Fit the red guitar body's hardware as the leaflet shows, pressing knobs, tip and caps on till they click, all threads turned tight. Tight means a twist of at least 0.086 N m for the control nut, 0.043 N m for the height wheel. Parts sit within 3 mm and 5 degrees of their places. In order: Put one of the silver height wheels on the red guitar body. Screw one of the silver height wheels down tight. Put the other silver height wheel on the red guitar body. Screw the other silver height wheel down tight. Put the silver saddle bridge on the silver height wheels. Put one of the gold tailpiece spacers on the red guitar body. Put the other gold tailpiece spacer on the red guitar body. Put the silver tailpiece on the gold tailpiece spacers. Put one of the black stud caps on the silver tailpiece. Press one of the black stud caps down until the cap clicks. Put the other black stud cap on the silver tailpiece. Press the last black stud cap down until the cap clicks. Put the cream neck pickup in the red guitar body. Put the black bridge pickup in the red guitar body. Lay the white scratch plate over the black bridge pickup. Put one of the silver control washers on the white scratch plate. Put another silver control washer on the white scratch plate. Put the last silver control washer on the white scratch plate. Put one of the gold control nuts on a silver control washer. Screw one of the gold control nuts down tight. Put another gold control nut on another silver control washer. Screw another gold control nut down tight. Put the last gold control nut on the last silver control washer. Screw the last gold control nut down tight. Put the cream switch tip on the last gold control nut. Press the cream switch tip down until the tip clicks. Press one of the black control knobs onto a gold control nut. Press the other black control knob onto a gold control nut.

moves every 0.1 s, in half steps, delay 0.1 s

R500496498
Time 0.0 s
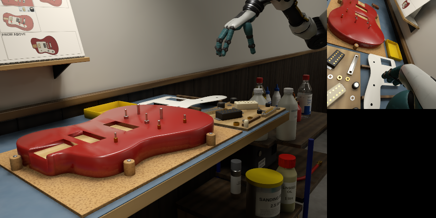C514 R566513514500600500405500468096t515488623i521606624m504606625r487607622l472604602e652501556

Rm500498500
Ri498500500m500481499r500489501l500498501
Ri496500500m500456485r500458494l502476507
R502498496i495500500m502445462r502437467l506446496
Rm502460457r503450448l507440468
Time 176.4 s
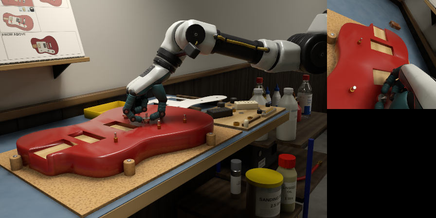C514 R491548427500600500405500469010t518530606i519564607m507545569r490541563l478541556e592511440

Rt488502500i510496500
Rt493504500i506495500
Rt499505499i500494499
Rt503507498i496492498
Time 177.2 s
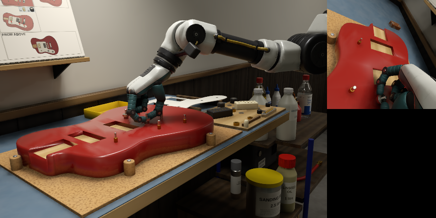C514 R491547427500600500405500469000t509535607i526556608m507545569r490541563l478541556e592511440

Rt506504497i496497497
Rt507504497i496497497
Rt507504497i496497497
Rt507505497
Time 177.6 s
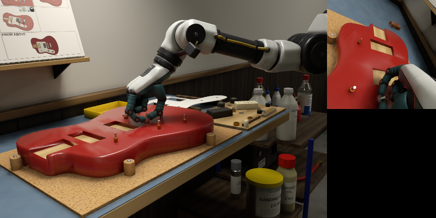C514 R491547427500600500405500469003t513534607i522559608m507545569r490541563l478541556e592511440

hold
Ri500495498
Rt502498500i499502500
Rt502497500i499505500
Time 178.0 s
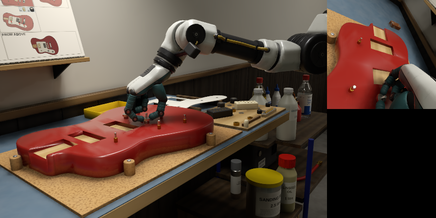C514 R491547427500600500405500469004t518533606i519560608m507545569r490541563l478541556e592511440

Rt500497500
Rt496498500i503502500
Rt491500500i508499500
Rt488502500i510496500
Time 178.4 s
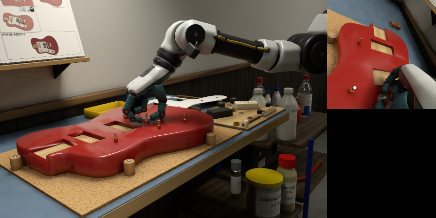C514 R491548427500600500405500469010t516530606i520564608m507545569r490541563l478541556e592511440

Rt491503500i507495500
Rt497505499i502495499
Rt501507499i497493498
Rt504508498i496492497
